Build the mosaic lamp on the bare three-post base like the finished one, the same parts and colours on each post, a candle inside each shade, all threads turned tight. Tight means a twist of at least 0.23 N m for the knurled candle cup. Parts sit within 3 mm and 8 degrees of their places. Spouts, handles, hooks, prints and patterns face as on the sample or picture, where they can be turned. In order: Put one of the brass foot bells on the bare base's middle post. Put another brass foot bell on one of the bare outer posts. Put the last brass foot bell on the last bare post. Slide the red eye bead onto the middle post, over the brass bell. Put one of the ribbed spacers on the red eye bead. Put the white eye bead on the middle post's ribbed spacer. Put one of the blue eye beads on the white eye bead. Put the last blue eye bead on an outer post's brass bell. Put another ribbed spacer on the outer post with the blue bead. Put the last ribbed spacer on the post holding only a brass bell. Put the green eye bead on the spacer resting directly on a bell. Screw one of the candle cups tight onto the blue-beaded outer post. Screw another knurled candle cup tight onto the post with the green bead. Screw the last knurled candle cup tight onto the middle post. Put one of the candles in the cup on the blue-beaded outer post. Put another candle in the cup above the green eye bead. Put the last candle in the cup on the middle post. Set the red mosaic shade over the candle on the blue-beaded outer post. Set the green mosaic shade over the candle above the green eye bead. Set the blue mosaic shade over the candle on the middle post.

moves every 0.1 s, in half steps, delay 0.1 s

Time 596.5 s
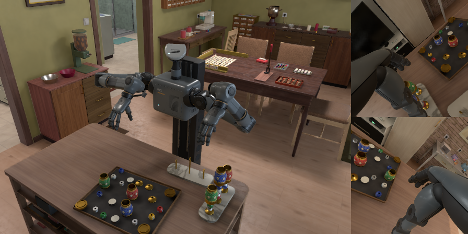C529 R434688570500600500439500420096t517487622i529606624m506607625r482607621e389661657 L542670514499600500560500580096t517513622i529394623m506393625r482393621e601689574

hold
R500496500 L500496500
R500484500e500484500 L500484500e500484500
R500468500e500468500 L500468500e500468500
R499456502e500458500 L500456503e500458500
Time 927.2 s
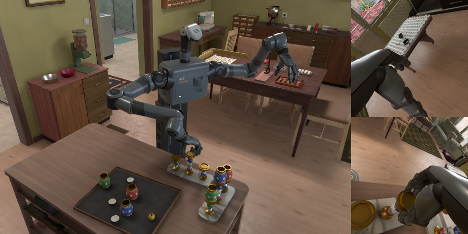C529 R525717541500600500592500539047t516514624i526577625m506577625r487540559e427653569 L666641632500600499452500588096t517513622i529394623m506393625r482393621e636661710

R498498499500486500500t500499500i500501500m500501500r500500501
R498498499500476500500t499499500i500501500m500501500
R498498499500452500500t500498500i500502500m500502500
R500500500500430500500t500498500i500502500m500502500e552526465
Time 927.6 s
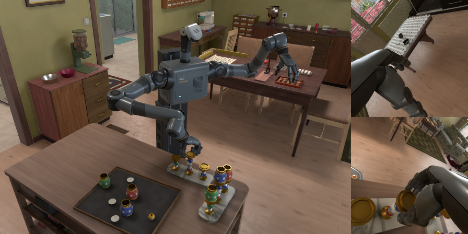C529 R525717540500600499587501549050t517512624i526579625m506579625r487540560e429654567 L666641632500600499452500588096t517513622i529394623m506393625r482393621e635661710

R502500501500422500500t500495500i500505500m500505500r500500501
R500500500500424500500t500497500r500500504
R500500500499426502500i500503500r500500505
R499500502499426502500r500500505
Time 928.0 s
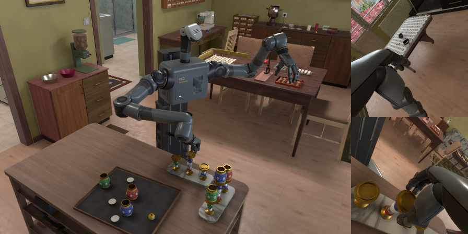C529 R525717540501600499549500587059t516509624i527584625m506584625r487540561e440660560 L666641632500600499452500588096t517513622i529394623m506393625r482393621e636661710

R499500502500426503500t500501500m500500499
R500500500500426503500e556502479
R503500500500434500500r500500501e548484479
R500500500500446500500e538472482
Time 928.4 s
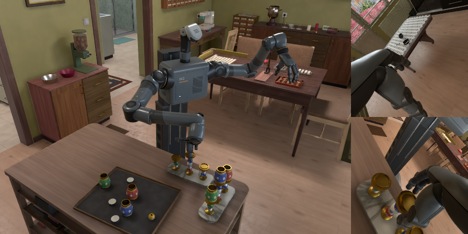C529 R524717540500600500495500600059t516509624i527584625m506584624r487540566e452663555 L665641632500600499452500588096t517513622i529394623m506393625r482393621e636661710

R499500502499468502500
hold
R500500500
hold
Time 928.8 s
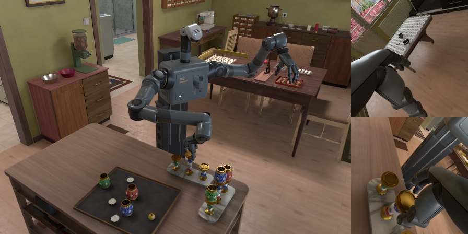C529 R525717541500600499469500595059t516509624i527584625m506585624r487540567e457659553 L666641632500600499452500588096t517513622i529394623m506393625r482393621e636661710

R500500500t500502500i500498500m500498501
R500500500501504498500t500505500i500496500m500495501
R499500502501510498500m500495500
R499500502500520500500t500504500i500496500m500495500
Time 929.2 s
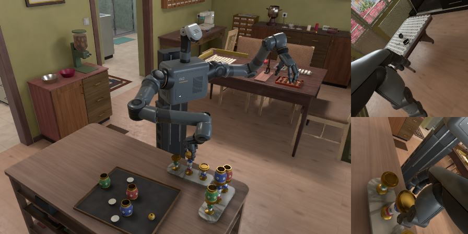C529 R525717540500600500471500596053t516512624i527582625m506581625r487540567e456659553 L666641632500600499452500588096t517513622i529394623m506393625r482393621e636661710

R500500500500532500500t500499500i500495500m500494500
R500500500500552500500t501499500i500495500m500495500
R499500502500568500500t501501500i500499500m500499500e452486515
R498500499500574500500t501510499i500498499m500497499r500500499
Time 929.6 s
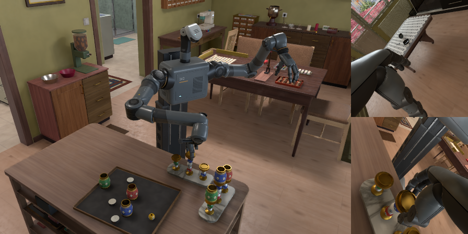C529 R525717541500600500502500600050t516511624i526578625m506577625r487540567e450658555 L666641632499600499452500588096t517513622i529394623m506393625r482393621e636661710

R498500499500574500500t501518498i500495499m500494498r500500497
R500500500500574500500t502521497i499491499m500490497
R500500500500572497500r500500497
R500500500500566497500t502521497i499489499m500488497r500500497
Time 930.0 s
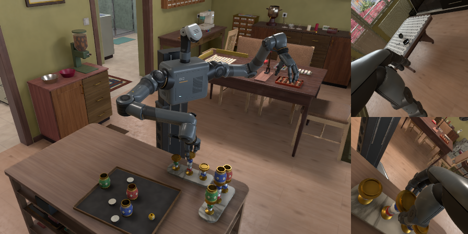C529 R525717540499600500555501584047t516514623i526578625m506577625r487540564e438655561 L666641632500600499452500588096t517513622i529394623m506393625r482393621e636661710

R500498500500556500500r500500497e460470524
R500500500500532500500r500500497
R500500500r500500497
hold
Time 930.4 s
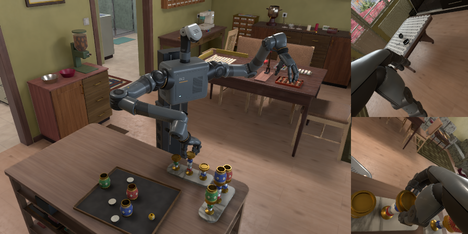C529 R525717541500600500579500562047t515514623i526577625m506577625r487540561e432651564 L665641632500600499452500588096t517513622i529394623m506393625r482393621e636661710

Rr500501498
Rt502516498i499493499m500492498
R500498500500498500500t501505500i500497500m500497500r500500501
R500498500500494500500t500499500i500501500m500501500
R500500500500488500500t500499500i500501500m500501500
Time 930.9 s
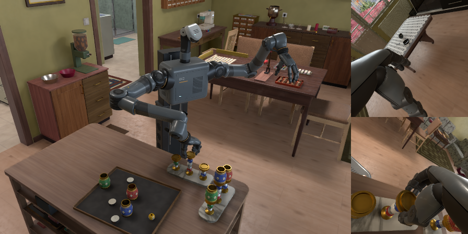C529 R525717541500600500578500563048t516513624i526578625m506578625r487541559e433651564 L666641632500600499452500588096t517513622i529394623m506393625r482393621e636661710

R500500500500476500500t499498500i500502500m500502500
R499500502500452500500t500498500i500502500m500502500
R500500500500428500500t500495500i501506500m500506500r500500501
R501500498500412500500t501497500i500505500m500505500r500499504
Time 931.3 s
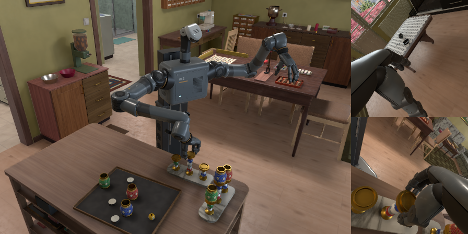C529 R525717541500600499558500581053t516510624i527580625m506580625r487541559e440655560 L665641632500600499452500588096t517513622i529394623m506393625r482393621e636661710

R501500498499402502500t501499500m500503500r500500505e576522467
R500500500499398502500r500500505
R499498502499402502500e569504476
R499500502499420502500t500501500r500500502e551488482
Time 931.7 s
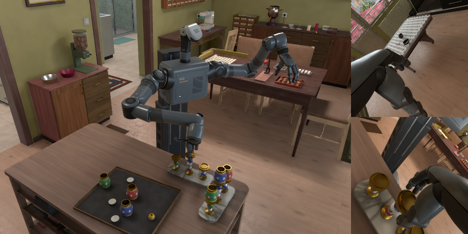C529 R525717540501600500498500600060t516508624i527585625m506584625r487540564e452659555 L666641632500600499452500588096t517513622i529394623m506393625r482393621e635661710

R500500500499440502500e541472484
R498500499500466500500r500500501
R498498499500488500500
hold
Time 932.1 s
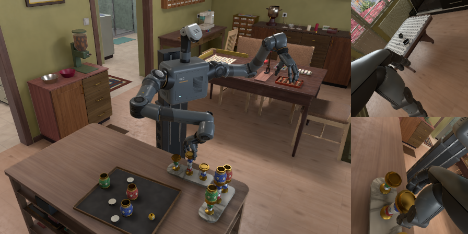C529 R525717541501600500454501589059t517509624i527585625m506584625r487540566e460655552 L666641632500600499452500588096t517513622i529394623m506393625r482393621e635661710

R500500500
hold
hold
R502500501500504500500t500505500i500496500m500495500e501490498
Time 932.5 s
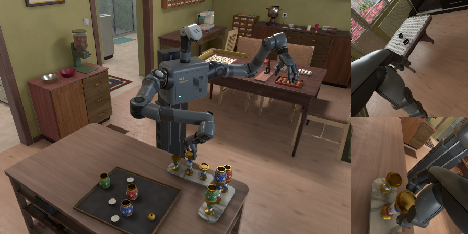C529 R525717540500600500453500588059t517509624i527585625m506584625r487540567e460655552 L666641632500600499452500588096t517513622i529394623m506393625r482393621e636661710

R502500501500510500500e498484499
R500500500500520500500m500495500e496482499
R499500502500532500500t500499500i500495500m500494500
R497500500500550500500m500494500
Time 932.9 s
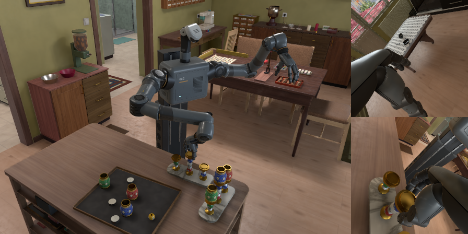C529 R525717541500600500463501593051t516512624i527581625m506579625r487540567e459652552 L666641632500600499452500588096t517513622i529394623m506393625r482393621e636661710

R497500500500568500500i500495500m500499500
R498500499500580500500t501502500i500499499m500499499
R498500499501584498500t501510499i500497499m500495498r500500499
R500500500501586498500t502517499i499493499m500491498r500500497
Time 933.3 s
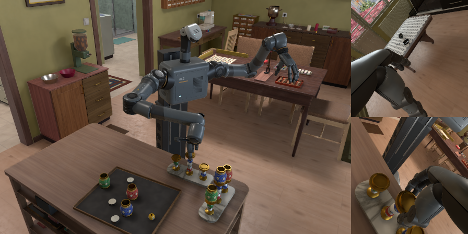C529 R525717541500600500522501597049t516512624i526578624m506577625r487540566e448651555 L665641632500600499452500588096t517513622i529394623m506393625r482393621e636661710

R500498500500582500500t502520497i499490498m500489497
R500498500500556500500r500500497
R500498500500532497500t502520497i499489498m500488497r500500497
R500498500500520497500i499489499r500500497
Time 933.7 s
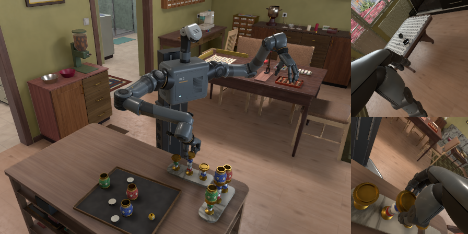C529 R525717541500600500562500578047t516513623i526576624m506576625r487540563e438648560 L665641632500600499452500588096t517513622i529394623m506393625r482393621e636661710

R500498500500518500500r500500497
R500498500500518500500
R500498500500518500500r500501497
hold
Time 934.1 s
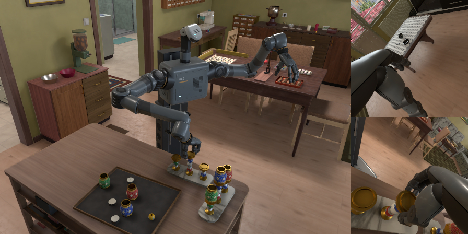C529 R525717541500600500571500570047t516513624i526576625m506576625r487540560e436647561 L666641632500600499452500588096t517513622i529394623m506393625r482393621e636661710

hold
Rr500501499
hold
Rt501516498i499492499m500491498
R500498500500498500500t500505500i500497500m500497500
R498498499500494500500t500499500i500501500m500501500r500499500
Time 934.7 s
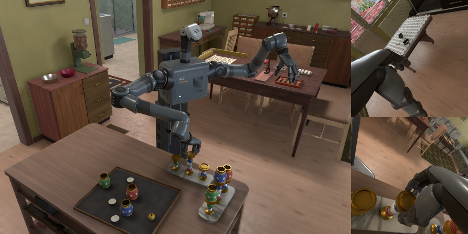C529 R525717541500600500573500568047t516513624i526576625m506576625r487542557e435647562 L666641632500600499452500588096t517513622i529394623m506393625r482393621e636661710

R500498500498488499500t500499500i500501500m500501500e509494495
R500500500500476500500t500498500i500502500m500502500
R498500499500452500500t500498500i500502500m500502500
R500500500500430500500t500495500i501506500m500507500r500500502
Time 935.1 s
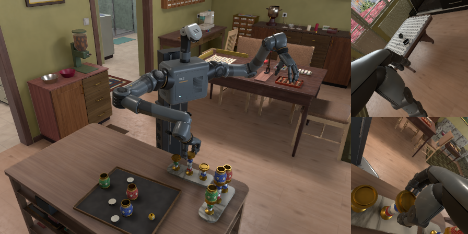C529 R525717541500600500562500579052t516511624i526579625m506579625r487541557e437647561 L665641632500600499452500588096t517513622i529394623m506393625r482393621e635661710

R500500500500424500500t500497500m500507499r500499505
R500500500499424502500t501500500m500504500r500499505
R499500502499426502500m500501500r500499506e553510479
R499500502499426502500m500499500r500500505
